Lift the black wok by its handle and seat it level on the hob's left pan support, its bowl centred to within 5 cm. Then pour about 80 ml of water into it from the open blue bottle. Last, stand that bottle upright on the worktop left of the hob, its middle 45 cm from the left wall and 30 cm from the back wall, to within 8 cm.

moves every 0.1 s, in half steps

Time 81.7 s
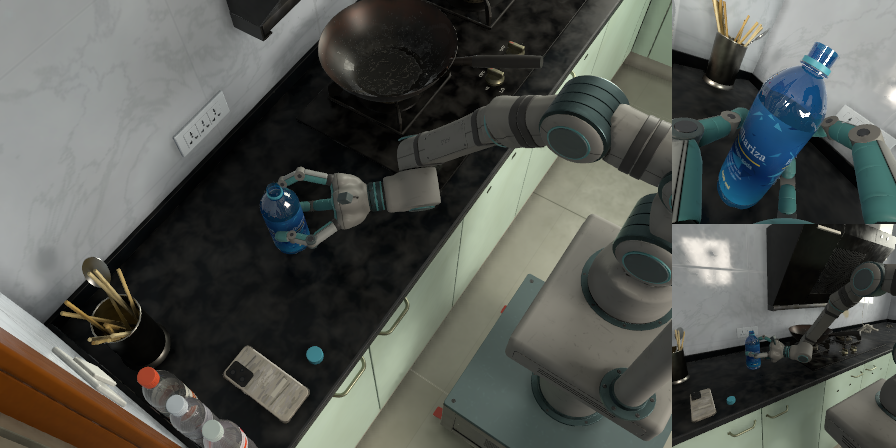C559 R437784426400506493493501600074t500440679i531525677m468526677e564694403

R502526502
R500514502
R500504500
hold
hold
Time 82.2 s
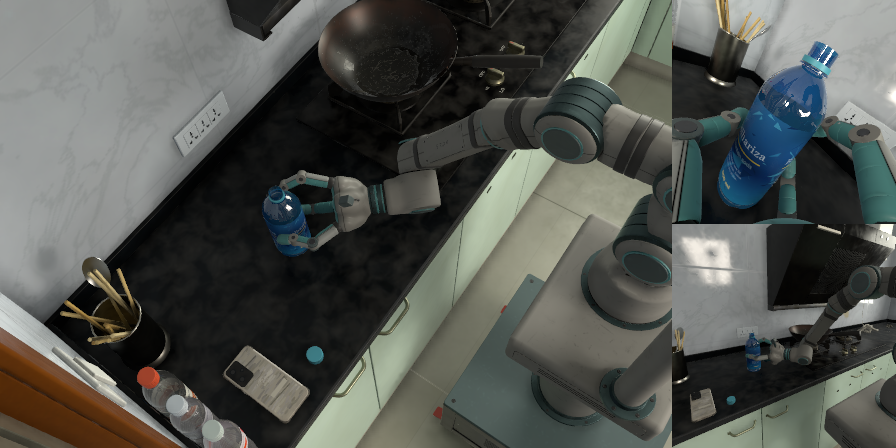C559 R437787427400506492492501600074t500440679i531525677m469526676e563697405

hold
hold
hold
hold
hold
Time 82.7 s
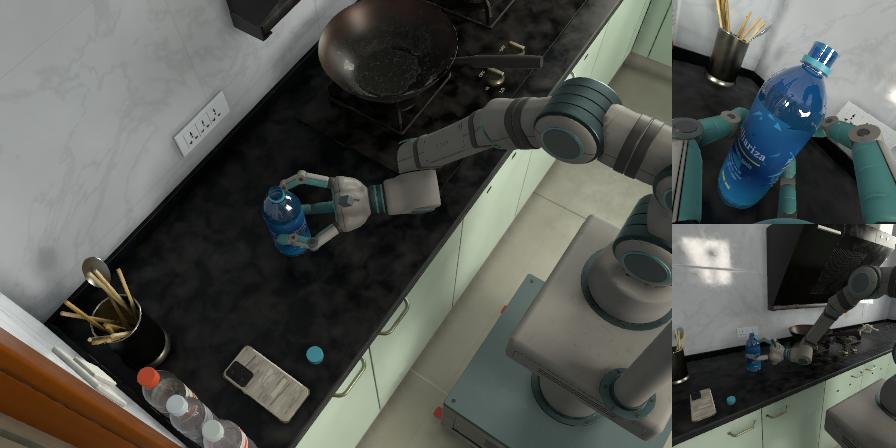C559 R437787427400506492492501600074t500440679i531525677m469526676e563696405

hold
hold
hold
hold
hold
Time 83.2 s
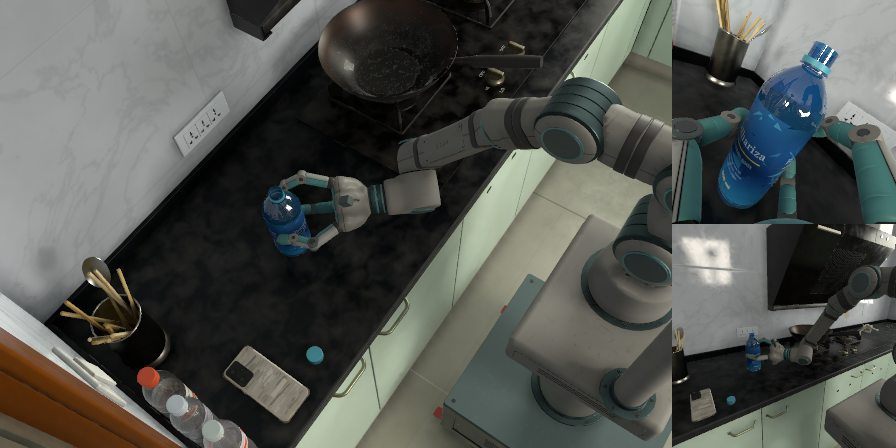C559 R437787427400506492492501600074t500440679i531525677m469526676e563696405

hold
hold
Rt500519496i493488496m507488497
hold
hold
